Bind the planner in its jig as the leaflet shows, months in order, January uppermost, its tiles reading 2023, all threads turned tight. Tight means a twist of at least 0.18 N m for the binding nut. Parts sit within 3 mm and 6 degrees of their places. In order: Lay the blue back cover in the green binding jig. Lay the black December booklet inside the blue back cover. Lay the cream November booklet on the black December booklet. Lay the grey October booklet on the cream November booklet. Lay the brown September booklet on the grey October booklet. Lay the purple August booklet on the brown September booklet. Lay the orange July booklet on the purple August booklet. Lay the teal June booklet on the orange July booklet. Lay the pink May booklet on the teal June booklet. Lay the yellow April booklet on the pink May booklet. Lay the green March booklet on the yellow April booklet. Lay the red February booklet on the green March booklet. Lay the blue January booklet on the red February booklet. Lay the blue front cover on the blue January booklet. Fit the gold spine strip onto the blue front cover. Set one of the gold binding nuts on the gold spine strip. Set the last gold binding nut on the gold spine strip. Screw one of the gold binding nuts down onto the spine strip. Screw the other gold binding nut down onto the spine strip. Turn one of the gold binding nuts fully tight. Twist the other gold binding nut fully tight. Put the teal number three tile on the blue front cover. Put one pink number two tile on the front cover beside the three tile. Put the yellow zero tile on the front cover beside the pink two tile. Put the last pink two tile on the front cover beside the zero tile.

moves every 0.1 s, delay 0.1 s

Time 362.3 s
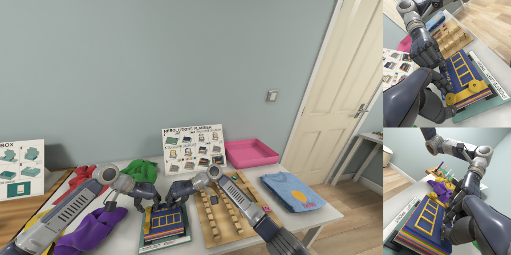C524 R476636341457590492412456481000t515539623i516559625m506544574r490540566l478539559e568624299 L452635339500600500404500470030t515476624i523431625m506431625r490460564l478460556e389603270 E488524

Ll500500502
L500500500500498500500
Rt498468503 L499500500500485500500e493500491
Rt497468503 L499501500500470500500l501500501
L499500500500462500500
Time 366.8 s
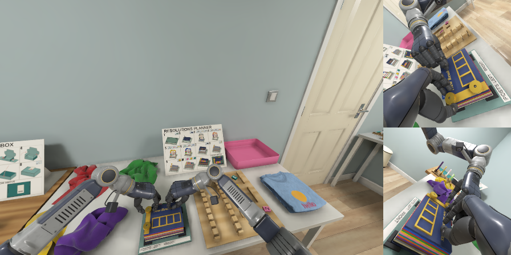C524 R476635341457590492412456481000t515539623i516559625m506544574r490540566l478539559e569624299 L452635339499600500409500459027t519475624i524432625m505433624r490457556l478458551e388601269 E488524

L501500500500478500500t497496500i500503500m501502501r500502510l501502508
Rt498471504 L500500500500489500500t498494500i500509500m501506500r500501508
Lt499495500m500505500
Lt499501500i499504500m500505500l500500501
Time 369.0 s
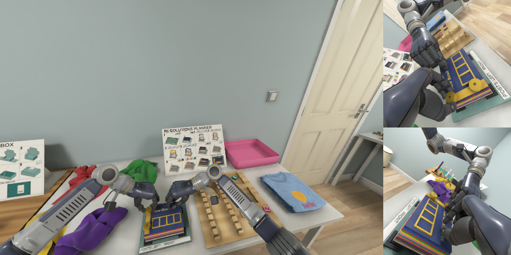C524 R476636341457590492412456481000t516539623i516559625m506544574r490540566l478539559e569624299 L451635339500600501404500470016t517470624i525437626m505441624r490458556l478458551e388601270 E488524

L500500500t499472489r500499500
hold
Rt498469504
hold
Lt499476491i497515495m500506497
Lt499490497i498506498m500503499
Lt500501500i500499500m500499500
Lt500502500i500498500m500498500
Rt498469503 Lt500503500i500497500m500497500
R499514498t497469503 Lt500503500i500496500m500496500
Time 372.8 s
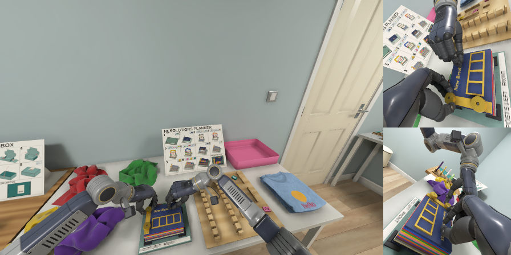C524 R476636341457590492412456481000t516540623i516559625m506544574r490540566l478539559e568624299 L451635339500600500434500425017t515470624i524438625m506439624r490460560l479460554e384602263 E488524

L501500501500517500500t503469487m500513494r500499498l500499498
Rt499472503 L501500501500518500500
Rt498471503 L501500500500519500500t500470488i498514495m500511495r500499498l500499498
L501500500500519499500
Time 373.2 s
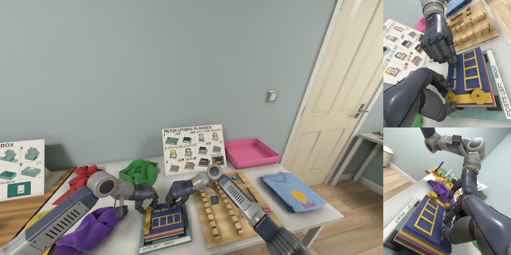C524 R476636341457590492412456481000t516540623i516559625m506544574r490540566l478539559e569624299 L451635339499600500419500442016t519470624i523437625m506440624r490459557l478459552e385602265 E488524

Rt498471504 L501500500500519499500t496470488m500510496
L502500499500518500500e505494512
L502499499500513500500t492472488m500508496r499499500
Rt498472504 Lt490472489
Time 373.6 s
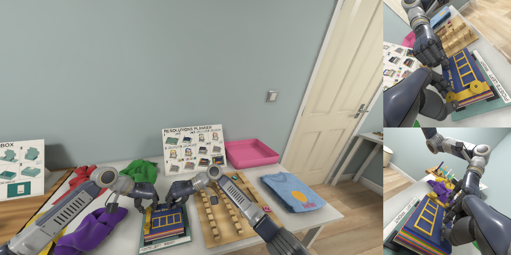C524 R476636341457590492412456481000t516539623i516559625m506544574r490540566l478539559e569624299 L451635339500600500406500466015t523470624i523436625m506442624r490458556l478458551e387600269 E488524

Lt488473489m500507497
Rt498473504 Lt488473489i498514495
Lt490477491i499512496m500506497
Lt496490498i499505499m500503499
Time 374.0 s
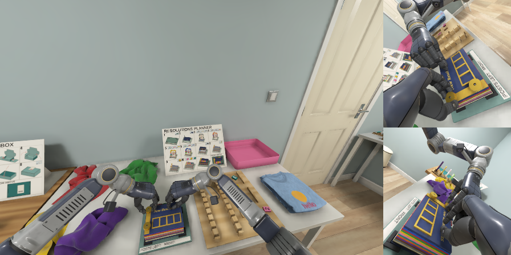C524 R476636341457590492412456481000t516539623i516559625m506544574r490540566l478539559e569624299 L452635339500600500405500470016t522470624i524437625m505442624r490457556l478458551e388600270 E488524

L502500499t508500500i499500500m500500499
Rt498474504 Lt508502500i499499500m500498500
Lt506502500i500497500m500496500
Lt503502499i500496499m500496500
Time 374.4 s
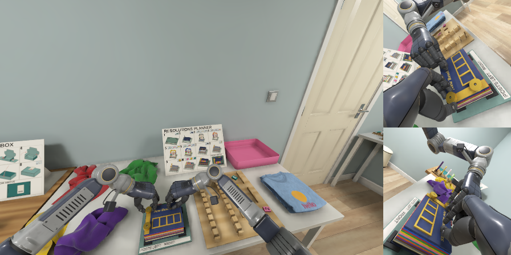C524 R476636341457590492412456481000t516539622i516559625m506544574r490540566l478539559e569624299 L452635339500600501404501471020t520473625i523435626m505441624r490457556l478458551e388600270 E488524

Lt498503500i500496500m501492501r500501502l500501503
Rt498475504 Lt494503500m501493501r500502506
Lt494501500r500501505l501502506
Rt498475505 Lt495500500l501501503
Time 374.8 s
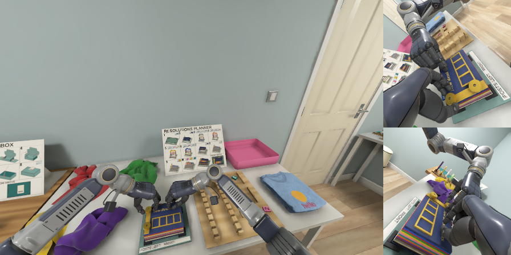C524 R476636341457590492412456481000t515539622i516559625m506544574r490540566l478539559e568624299 L452635339500600500404500471029t521476624i523431625m506433625r490459558l478459553e388600270 E488524

Lr500500502
Rt498475505 Lm500499500r500500502l500500502
Lt499500500
Rt498474504 Lr500500502
Rt498473504 Lr500500502l500500501
Ll501500501
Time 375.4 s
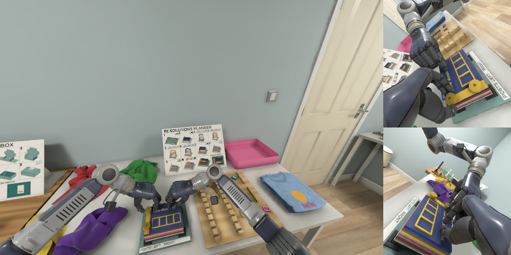C524 R476636341457590492412456481000t515540623i516559625m506544574r490540566l478539559e568624299 L452635339500600500404500471030t515476624i523431626m506431625r490459564l478460558e388600270 E488524

Rt498472504 L499501500
Rt498471504 Lr500501501
Ll500501501
Rt498470503
hold
Rt497469503 Lt500502500i500498500m500498500
hold
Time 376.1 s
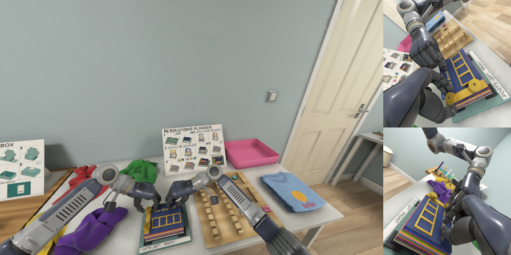C524 R476636341457590492412456481000t515539623i516559625m506544574r490540566l478539559e568624299 L451635339500600500404500471030t515476624i523431626m506431625r490460566l478461559e388600270 E488524

hold
Rt498471504 L500499500
R499512499t498472504 L500497500
R499508499 L500493500
R501502499500502498500t498473504 L498490500500501501500
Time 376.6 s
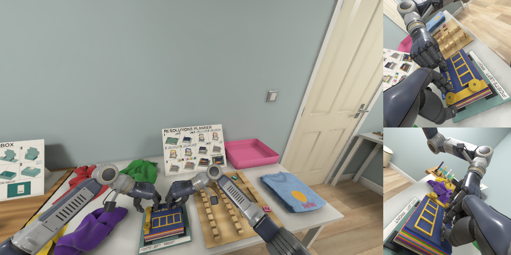C524 R476636341457590492412456481000t515538622i516559625m506544574r490540566l478539559e568624299 L451635339500600500404500471034t515478624i523429626m506429625r490460566l478461559e388600270 E488524

R505496502500507497500t498475504 L492487501500504501500
R512492507500514497500t498467502i499509500 L484486503500507500500
R522491512500523496500t498469499i499511500 L475490505499511500500
R531494517499531494500t499477498 L470494506499514500500
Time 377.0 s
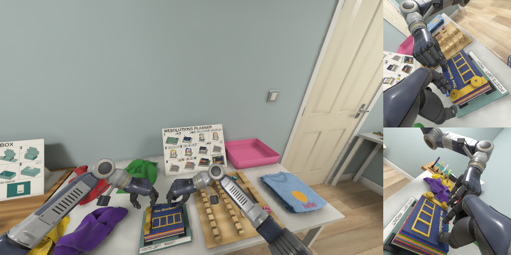C524 R478633342460591496409459491016t514521626i516560625m506544574r490540566l478539559e571624297 L448629339500600500403500476034t515478624i523429626m506429625r490460566l478461559e387597270 E488524

R537497523498536494500t501504499e519506479 L472499505500513500500e501490506
R541500526497538494500t502519500 L478502503500510500500
R543501528497539494500t502522500 L487504501500505500500
R544502529497539493500 L495504500500502500500
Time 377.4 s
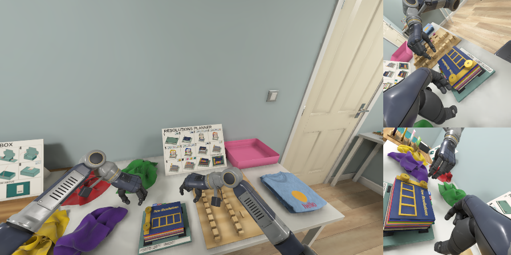C524 R494632353470595511414468540032t514510625i515569625m506544574r490540566l478539559e579627288 L435629342500600500400500495034t515478624i523429626m506429625r490460566l478461559e387593273 E488524

R544502529497538493500t500507499
R544503530496538494500
R544503530495539496500
R544503531495539497500e496492515
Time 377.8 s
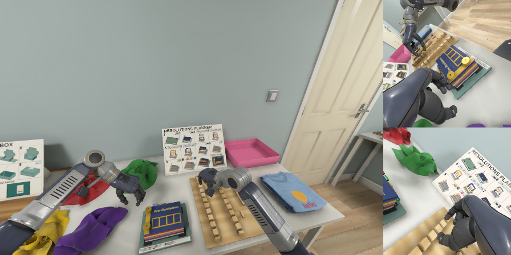C524 R514633366488598518449478583018t515524624i515569625m506544574r490540566l478539559e579628285 L434630342500600500400500497034t515478624i523429626m506429625r490460566l478461559e388593273 E488524

R543502531494539498500e496488520
R544502531493539500500e493486524
R544503530493539500500e491483527
R543503530494538499500e490480529 L500500499
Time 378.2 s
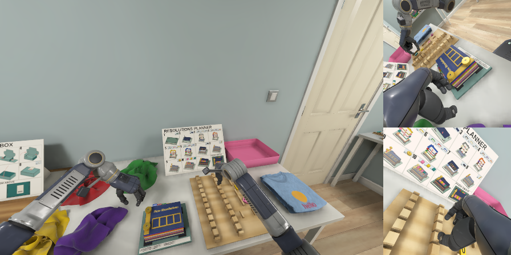C524 R534635380498599512505488599017t515524624i515569625m506544574r490540566l478539559e577624293 L434630342500600500400500496034t515478624i523429626m506429625r490460566l478461559e388593273 E488524

R541504529494535500500e489478528
R538506527495530500500e490478524
R534508523497522500500
R527508518498515500500
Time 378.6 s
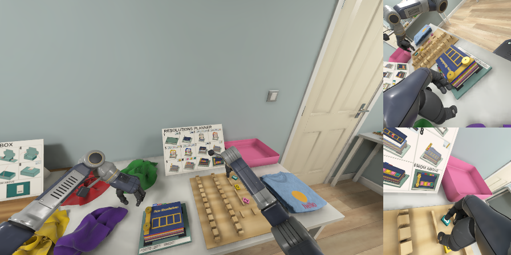C524 R553637392502600502554497584017t515524624i515569625m506544574r490540566l478539559e573616304 L434630342500600500400500496034t515478624i523429626m506429625r490460566l478461559e388593273 E488524

R518506512499509500500
R511504506500504500500
R504502502
hold
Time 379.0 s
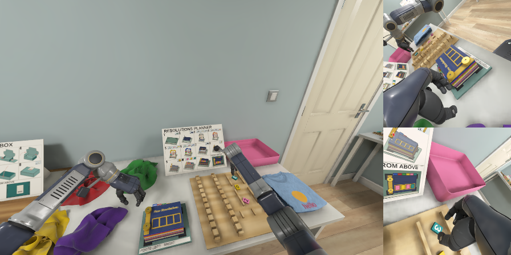C524 R562640398501600500567499575017t515524624i515569625m506544574r490540566l478539559e572612307 L434630342500600500400500496034t515478624i523429626m506429625r490460566l478461559e387593272 E488524

R499499499500500500500
hold
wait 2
R499500499 L501499499
hold
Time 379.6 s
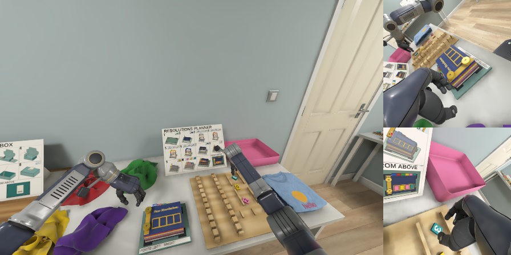C524 R562640399501600500567499574017t515524624i515569625m506544574r490540566l478539559e571612308 L434630342500600500400500496034t515478624i523429626m506429625r490460566l478461559e387593272 E488524

hold
L500499498
hold
hold
R501506499500501501500
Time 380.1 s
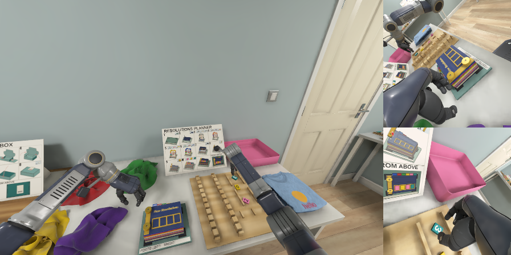C524 R562641399501600500567499574017t515524624i515569625m506544574r490540566l478539559e571612308 L434630342500600500400500496034t515478624i523429626m506429625r490460566l478461559e387593272 E488524

R502515500
R501518500500501501500
R501517500
R501513500501501500500
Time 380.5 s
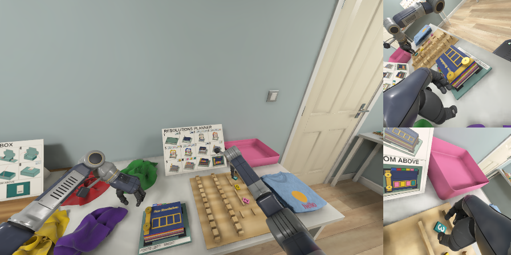C524 R562647399500600499568500573017t515524624i515569625m506544574r490540566l478539559e570614306 L434630342500600500400500496034t515478624i523429626m506429625r490460566l478461559e387593272 E488524

R500509499t500501500i500498500
R500505499t500509500i500495500
R500502499
Rt500504500i500495500
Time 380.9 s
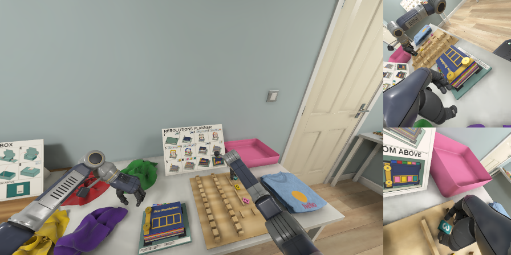C524 R562651399500600500568500573015t515526624i515568625m506544574r490540566l478539559e570615306 L434630342500600500400500496034t515478624i523429626m506429625r490460566l478461559e387593272 E488524

Rt500498500
Rt500502499i500495499m500500499
Rt501507498i501493498m500500497r500500497l501501498
Rt501508498
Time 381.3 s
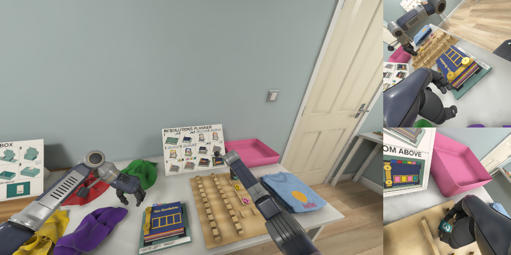C524 R562651399500600500568500573010t515529624i515564626m506544574r490540566l478539559e570615306 L434630342500600500400500496034t515478624i523429626m506429625r490460566l478461559e387593272 E488524

Rt501508498m500500497l501501497
Rm500500497r500500497l501500498
Rm500500497l500500498
R500498499m500500497r500500497l500500498
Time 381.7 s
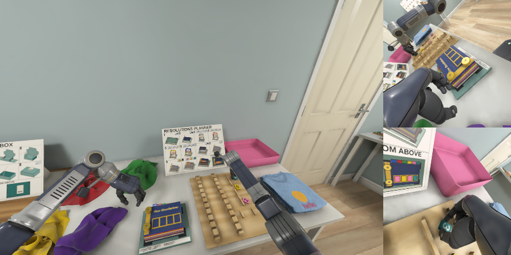C524 R562651399500600500568500573009t515531624i515564625m506544571r490540563l479540556e570615306 L434630342500600500400500496034t515478624i523429626m506429625r490460566l478461559e387593272 E488524

R500496499
R500492498500497500500m500500497r500501497l501501498
R499488497500493500500
R497488494500485500500
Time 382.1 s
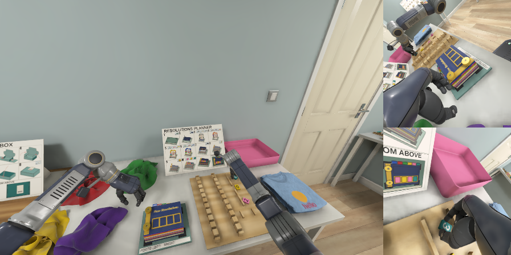C524 R562649399500600500567500574008t515531624i515564625m506544567r490540560l479540554e570615306 L434630341500600500400500496034t515478624i523429626m506429625r490460566l478461559e387593272 E488524

R495491492500476500500m500500498r500501499l500501499e516505488
R494494490500469500500e519507484
R494497488500465501500e517508483
R493498488500463501500e515506484
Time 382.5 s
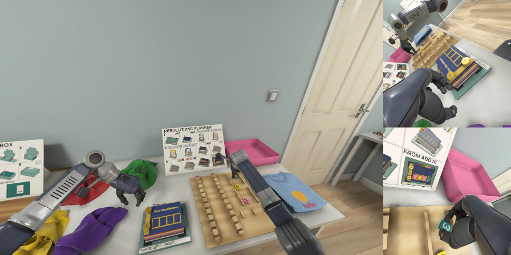C524 R560645396501600500539500592008t515531624i515564625m506544565r490542558l479541552e577617301 L434630342500600500400500496034t515478624i523429626m506429625r490460566l478461559e387593272 E488524

R493498488500462500500e513502488
R493498488500462500500e512498493
R492498488500462501500
R493498488500462501500
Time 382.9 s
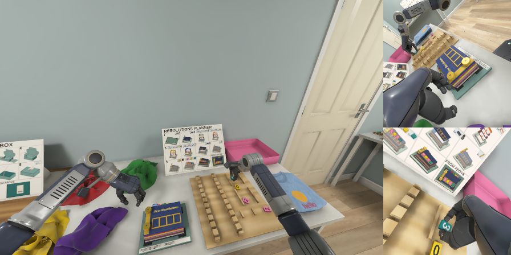C524 R557645391501600500482500598008t515531624i515564625m506544564r490542558l479542552e583619295 L434630342500600500400500496034t515478624i523429626m506429625r490460566l478461559e387593273 E488524

R493499488500462500500
R493500488500462500500
R493500489500462501500
R492500488500462501500
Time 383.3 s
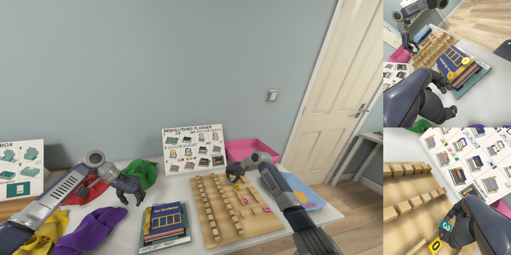C524 R554645386500600500431500572008t515531624i515564625m506544564r490542558l479542552e585615296 L434630342500600500400500496034t515478624i523429626m506429625r490460566l478461559e387593273 E488524

R492500488500462500500
R493501489500464500500
R494502490500467500500
R495506491500475500500
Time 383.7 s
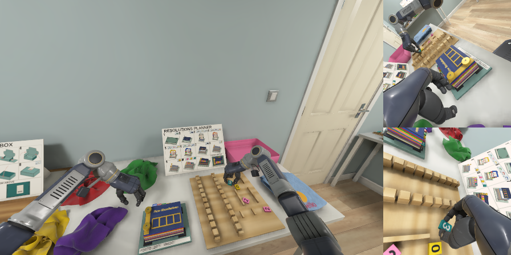C524 R551645381500600500403500524008t515531624i515564625m506544564r490542558l479542552e582608304 L434630342500600500400500496034t515478624i523429626m506429625r490460566l478461559e387593272 E488524

R497510494500484500500t501506499r500501499
R499510496500492500500t500502500i500498500
R499508498t500499500i500501500r500499500
R500505499t500498500i500502500r500499501
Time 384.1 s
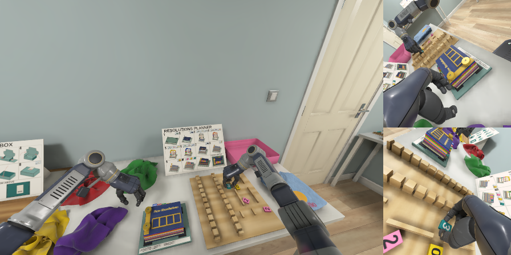C524 R549649379499600500400499496009t515531624i515564625m506544564r490542557l479542552e579605308 L434630341500600500400500496034t515478624i523429626m506429625r490460566l478461559e387593272 E488524

Rt500497500i500503500
Rt500497500i500503500
Rt500497500i500503500m500500502r500500501l500499501
Rt500497500m500499505r500499504
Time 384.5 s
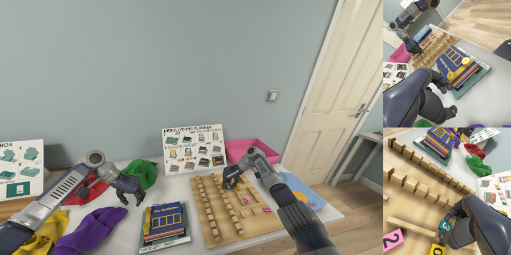C524 R549651379500600500400500496013t515528624i515567626m506544564r490541558l479542552e579605308 L434630342500600500400500496034t515478624i523429626m506429625r490460566l478461559e387593272 E488524

Rm500499507r500499504l501497503
Rm500500506r500500504l501498503
R499493499500504500500t500499500m500500505r500501503l501498503e504499497
R499485499500510500500t500497500i499502500m500500502r500500502l500501504e510501493
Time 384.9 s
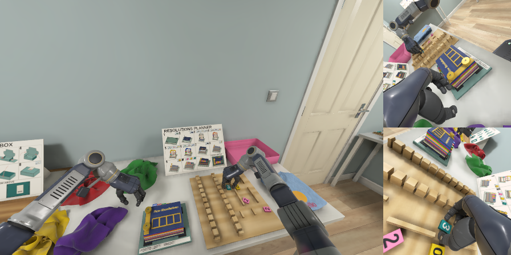C524 R549650379500600500400500496016t515525624i515569626m506543571r490540562l479539555e579605308 L434630342500600500400500496034t515478624i523429626m506429625r490460566l478461559e387593272 E488524

R500483499500519500500t500495500i499504500m500500502r500500502l500501503
R500487499500528500500
R500491499500534500500i500502500r500500502l500500501
R500492499500536500500
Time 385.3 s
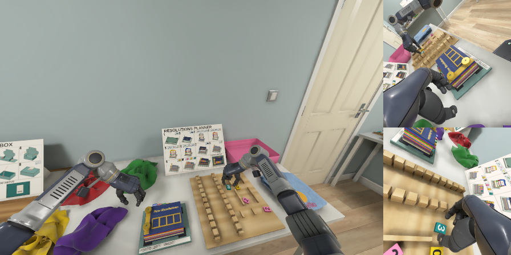C524 R549645379500600500403500524022t515521624i515573626m507543574r490541565l479540559e584609302 L434630342500600500400500496034t515478624i523429626m506429625r490460566l478461559e387593272 E488524

R500493500500537500500
R500494500500538500500
R500495500500538500500
R499496500500537500500
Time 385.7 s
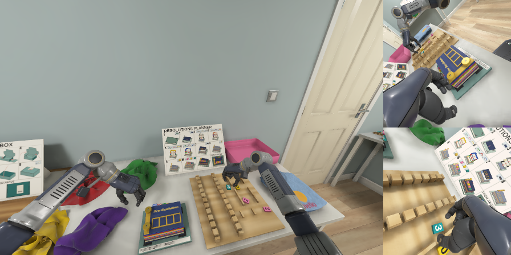C524 R549642380500600500431500573023t515520624i515573626m507543574r490541566l479539559e585618293 L434630342500600500400500496034t515478624i523429626m506429625r490460566l478461559e387593273 E488524

R499497499500536500500e494508495
R499497499500534500500
R500497500500527500500
R500498500500518500500
